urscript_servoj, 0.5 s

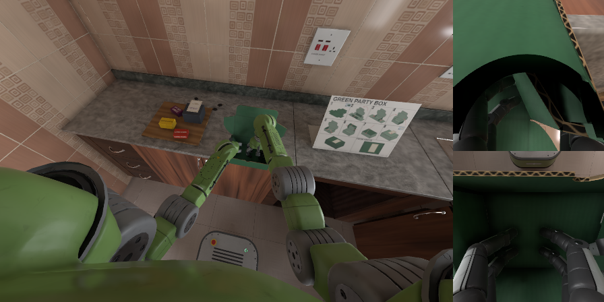R joints -16 21 53 10 31 -101 -44, 594 -50 899, 1 0 -100, -2 100 0, 34, tips 18 -25 147, 18 25 146, -18 24 146, -18 -26 146. L joints -16 -25 76 36 1 -54 -55, 620 91 913, 67 -1 -74, 1 100 -1, 37, tips 18 24 146, 18 -30 146, -18 -20 145, -18 22 146. Torso joints 797. Base. Head 12 56. Camera 100 15 1632, 55 12 -83, 21 -98 0
servoj([-0.2791, 0.3721, 0.9273, 0.1710, 0.5450, -1.7616, -0.7713]) # right
rq_move(186) # right
set_thumb([0.018, -0.025, 0.147]) # right
set_index([0.018, 0.025, 0.146]) # right
set_middle([-0.018, 0.024, 0.146]) # right
set_ring([-0.018, -0.026, 0.146]) # right
servoj([-0.2734, -0.4323, 1.3205, 0.6253, 0.0119, -0.9426, -0.9513]) # left
rq_move(180) # left
set_thumb([0.018, 0.024, 0.146]) # left
set_index([0.018, -0.030, 0.146]) # left
set_middle([-0.018, -0.020, 0.145]) # left
set_ring([-0.018, 0.022, 0.146]) # left
set_torso([0.797])
set_base([0.000, 0.000, 0.0000])
set_head([0.2105, 0.9790])

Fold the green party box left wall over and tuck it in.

servoj([-0.2795, 0.3679, 0.9096, 0.1744, 0.5356, -1.7432, -0.7799]) # right
rq_move(169) # right
set_thumb([0.018, -0.027, 0.146]) # right
set_index([0.018, 0.031, 0.149]) # right
set_middle([-0.018, 0.026, 0.147]) # right
set_ring([-0.018, -0.026, 0.147]) # right
servoj([-0.2660, -0.4308, 1.3196, 0.6235, 0.0192, -0.9420, -0.9611]) # left
rq_move(255) # left
set_thumb([0.018, 0.001, 0.138]) # left
set_index([0.018, 0.000, 0.136]) # left
set_middle([-0.018, 0.007, 0.135]) # left
set_ring([-0.018, -0.008, 0.133]) # left
set_base([0.000, 0.000, -0.0001])
set_head([0.2076, 0.9787])
